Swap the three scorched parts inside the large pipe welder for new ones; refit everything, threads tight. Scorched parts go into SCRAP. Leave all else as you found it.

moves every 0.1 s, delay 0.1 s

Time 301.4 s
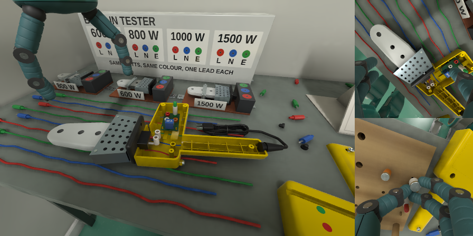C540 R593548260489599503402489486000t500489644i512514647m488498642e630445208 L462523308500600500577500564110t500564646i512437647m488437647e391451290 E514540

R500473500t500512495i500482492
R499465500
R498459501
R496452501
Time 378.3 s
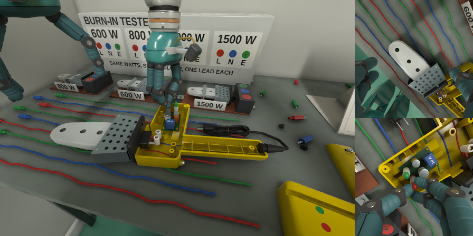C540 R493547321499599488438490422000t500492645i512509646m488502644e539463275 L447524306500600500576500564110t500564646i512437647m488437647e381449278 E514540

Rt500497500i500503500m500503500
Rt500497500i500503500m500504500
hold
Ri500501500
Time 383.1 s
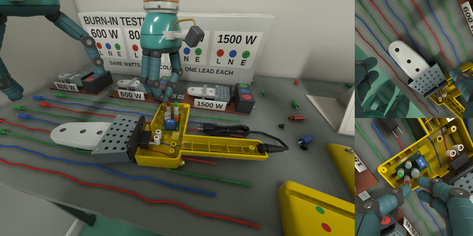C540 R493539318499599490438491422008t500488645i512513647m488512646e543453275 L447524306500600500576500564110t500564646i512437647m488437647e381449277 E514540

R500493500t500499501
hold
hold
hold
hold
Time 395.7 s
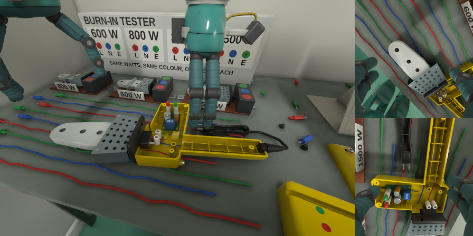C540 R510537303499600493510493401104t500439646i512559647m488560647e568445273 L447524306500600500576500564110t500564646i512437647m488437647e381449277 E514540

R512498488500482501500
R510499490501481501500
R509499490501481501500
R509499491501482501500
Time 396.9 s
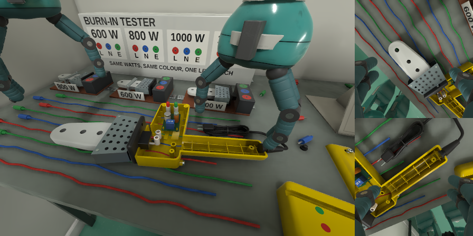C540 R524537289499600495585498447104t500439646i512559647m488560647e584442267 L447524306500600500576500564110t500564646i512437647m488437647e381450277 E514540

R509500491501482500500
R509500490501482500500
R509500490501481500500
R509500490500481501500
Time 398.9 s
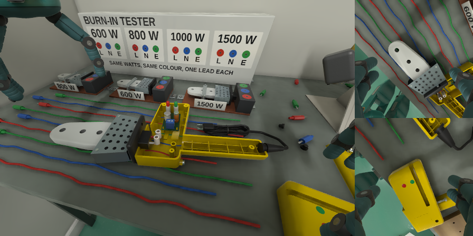C540 R549541264499600500565501576104t500439646i512559647m488560647e610441249 L447524306500600500576500564110t500564646i512437647m488437647e381449278 E514540

R515506485500482499500
R514506485500482499500
R511504488500486500500
R508503492500491500500
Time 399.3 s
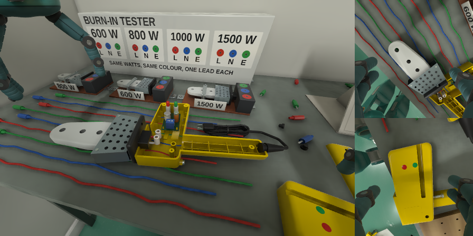C540 R555543258500600500544500590104t500439646i512559647m488560647e615442243 L447524306500600500576500564110t500564646i512437647m488437647e381449278 E514540

hold
R501500499500499500500
hold
hold
R500508501
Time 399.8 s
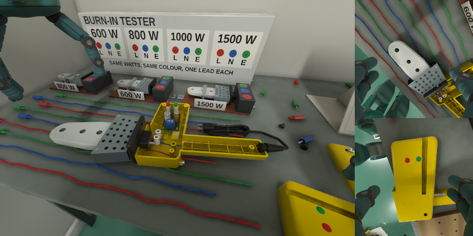C540 R556543257499600500541500591104t500439646i512559647m488560647e616442242 L447524306500600500576500564110t500564646i512437647m488437647e381449278 E514540

R500515501500501500500
R500516501
R501514501e497507506
R500513500
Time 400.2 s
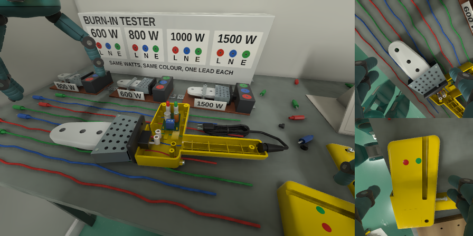C540 R556549257500600500541500591104t500439646i512559647m488560647e615446245 L447524306500600500576500564110t500564646i512437647m488437647e381449278 E514540

R500512500
R500512500
R500511500
R500507500
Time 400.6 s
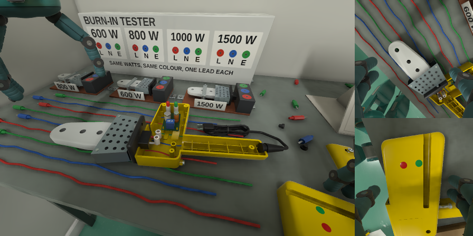C540 R556555257500600500541500591104t500439646i512559647m488560647e614450247 L448524306500600500576500564110t500564646i512437647m488437647e381449278 E514540

hold
hold
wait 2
Rt500505500i500497500m500496500
Rt500513500i500489500m500489500
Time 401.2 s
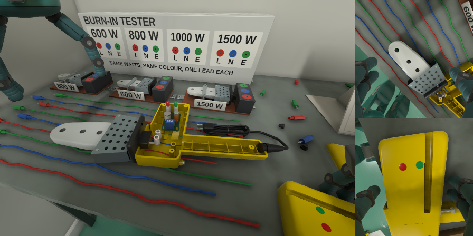C540 R556556257500600500541500591100t500441646i512558647m488558647e614451247 L447524306500600500576500564110t500564646i512437647m488437647e381449278 E514540

Rm500489500
Ri500489500m500489500
Rt500493500i500490500m500489500
Rt500510501i500489500m500489500
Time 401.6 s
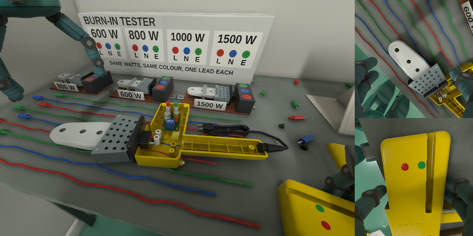C540 R556556257500600500541500591084t500445646i512547647m488546647e614451247 L447524306500600500576500564110t500564646i512437647m488437647e381449278 E514540

Rt500531496i500477498m500478498
Rt500550489i500471495m500471495
Rt500547489i500470495m500470495
Rt500551485i500463492m500463492
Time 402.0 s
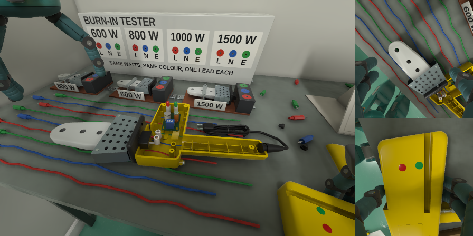C540 R556556257500600500541500591079t500450646i512546647m488546647e614451247 L447524306500600500576500564110t500564646i512437647m488437647e381449278 E514540

Ri500461492m500462492
Rt500549486
Rt500548486
R500499500
R500495500
R500489500
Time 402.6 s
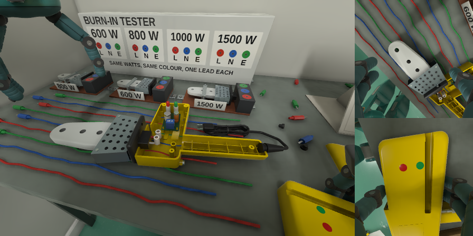C540 R556555257500600500541500591079t500450645i512546647m488546647e614450246 L447524306500600500576500564110t500564646i512437647m488437647e381449278 E514540

R500482500
R498477500500501499500
R492476506500504499500
R485477514500507500500
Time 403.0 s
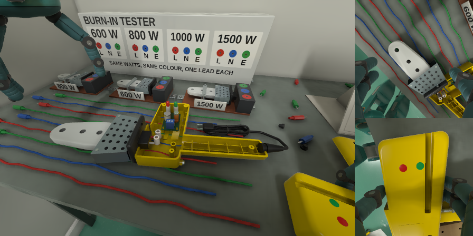C540 R555547257500600500543500590079t500450645i512546647m488546647e614444245 L447524306500600500576500564110t500564646i512437647m488437647e381449277 E514540

R475479523500512500500e479487519
R466482529500517500500e471489527
R464485531500518500500e469494527
R466488530501518500500e470497524
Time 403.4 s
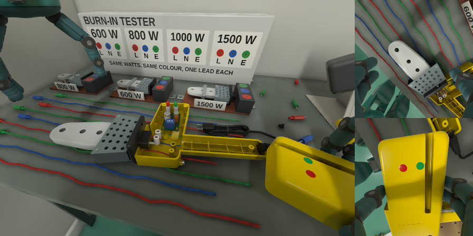C540 R543539268500600500560500580079t500450645i512546647m488546647e603440255 L447524306500600500576500564110t500564646i512437647m488437647e381449278 E514540

R471493525501519501500e474500520
R475496522500519501500e477502517
R477498521500518500500e478503515
R477499520501518500500e477503514
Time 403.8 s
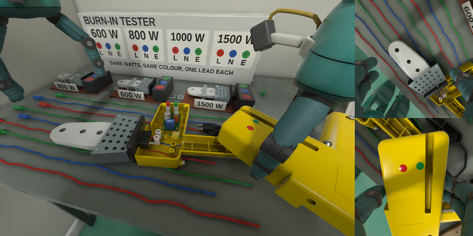C540 R531536279500600500581500559079t500450645i512546647m488546647e592440263 L448524306500600500576500564110t500564646i512437647m488437647e381449277 E514540

R477500520501518501500e478503513
R477500520500518501500
R477499520500518500500
R477499521500518500500
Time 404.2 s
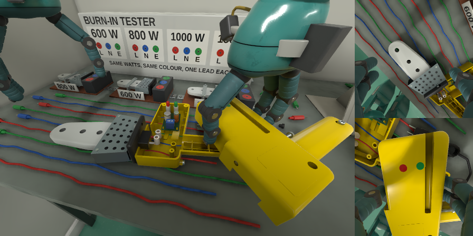C540 R520536288500600501594500534079t500450645i512546647m488546647e582442268 L447524306500600500576500564110t500564646i512437647m488437647e381449278 E514540

R473499524501518500500
R469500527501518500500
R466500530500518500500
R465499531500518501500
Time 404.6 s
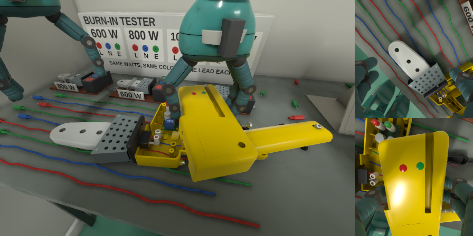C540 R508536299500600501600500507079t500450645i512546647m488546647e567446273 L447524306500600500576500564110t500564646i512437647m488437647e381449278 E514540

R471499525500514501500
R480500518500510500500
R489499510501506500500
hold
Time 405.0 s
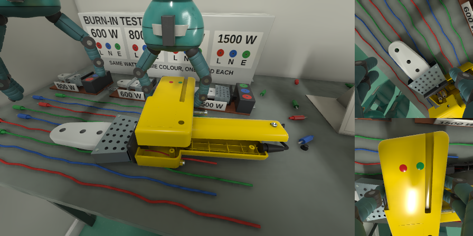C540 R496536309500600501599500487079t500450645i512546647m488546647e557450275 L448524306500600500576500564110t500564646i512437647m488437647e381449277 E514540

hold
hold
R500500500
R500501500
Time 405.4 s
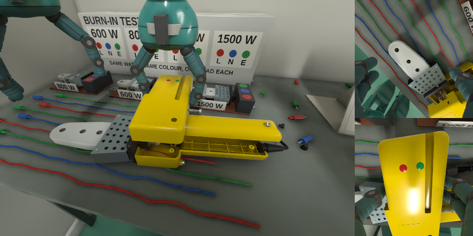C540 R496536310500600502599500486079t500450645i512546647m488546647e557450275 L447524306500600500576500564110t500564646i512437647m488437647e381449278 E514540

R500504500498500499500
R501507500497500498500
R501509500
R500509501
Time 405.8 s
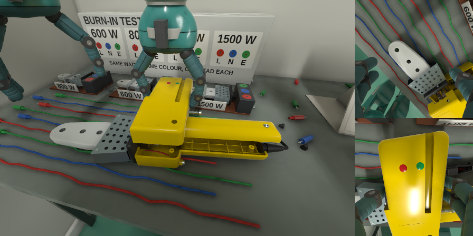C540 R496539310502600499599498486079t500450645i512546647m488546647e555452275 L447524306500600500576500564110t500564646i512437647m488437647e381449278 E514540

R500509500
R500509499
R499508500
R499506501
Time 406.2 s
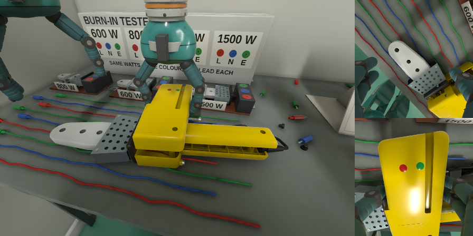C540 R496543310502600499599498486079t500450645i512546647m488546647e554455276 L447524306500600500576500564110t500564646i512437647m488437647e381449278 E514540

R498504500
R498503500
hold
hold
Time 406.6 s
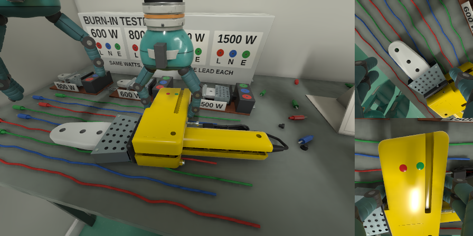C540 R495544310502600500599498486079t500450645i512546647m488546647e554456276 L447524306500600500576500564110t500564646i512437647m488437647e381449277 E514540

R499500500499500500500
R499501499
R499502499500501500500
R500503500
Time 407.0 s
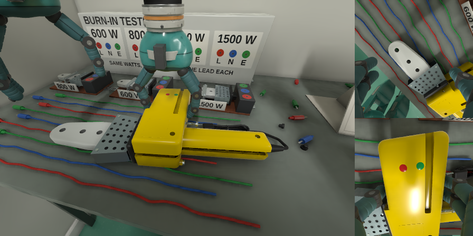C540 R495545310502600499599498486079t500450645i512546647m488546647e553456276 L447524306500600500576500564110t500564646i512437647m488437647e381449278 E514540

R500503500
R499502500
R499502500
R500503500
